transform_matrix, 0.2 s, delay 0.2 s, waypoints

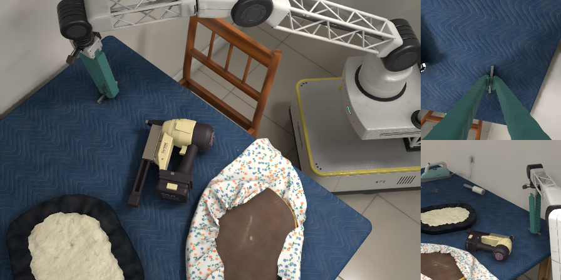R 1128 125 806, -10 -12 -99, 78 -63 0, 7. Camera 898 1303 2419, -6 -50 -86, -100 8 2
matrix: 0.623 0.777 -0.096 1.128 0.767 -0.630 -0.119 0.125 -0.153 0.000 -0.988 0.806; gripper: 0.007

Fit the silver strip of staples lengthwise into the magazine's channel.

matrix: 0.878 0.474 -0.061 1.111 0.468 -0.879 -0.089 0.179 -0.096 0.049 -0.994 0.900
